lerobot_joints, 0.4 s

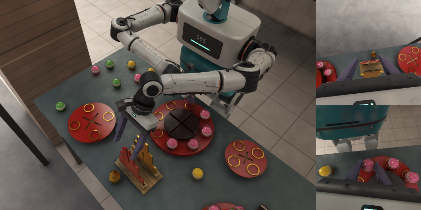R joints 97 10 -101 105 -59 71 -75, 247 50 862, -43 12 -89, 30 95 -2, 49. L joints 116 12 -108 53 -79 73 37, 695 108 1054, 47 -3 -88, -6 -100 0, 80. Torso joints 293. Base. Camera 914 458 1832, -44 -40 -80, -68 73 0
{"right_j1.pos": 97.3, "right_j2.pos": 10.1, "right_j3.pos": -101.4, "right_j4.pos": 104.9, "right_j5.pos": -59.1, "right_j6.pos": 71.2, "right_j7.pos": -75.5, "right_grip.pos": 38, "left_j1.pos": 115.6, "left_j2.pos": 11.9, "left_j3.pos": -108.2, "left_j4.pos": 53.0, "left_j5.pos": -79.0, "left_j6.pos": 72.7, "left_j7.pos": 36.7, "left_grip.pos": 62, "t1.pos": 292.8, "forward.pos": 0.0, "left.pos": 0.0, "turn_left.pos": 0.0}

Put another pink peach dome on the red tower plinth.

{"right_j1.pos": 95.3, "right_j2.pos": 7.5, "right_j3.pos": -102.5, "right_j4.pos": 102.4, "right_j5.pos": -61.1, "right_j6.pos": 69.3, "right_j7.pos": -75.5, "right_grip.pos": 35, "left_j1.pos": 115.6, "left_j2.pos": 12.1, "left_j3.pos": -108.2, "left_j4.pos": 53.2, "left_j5.pos": -79.1, "left_j6.pos": 72.6, "left_j7.pos": 36.8, "left_grip.pos": 62, "t1.pos": 292.9, "forward.pos": -0.2, "left.pos": 0.0, "turn_left.pos": 0.0}
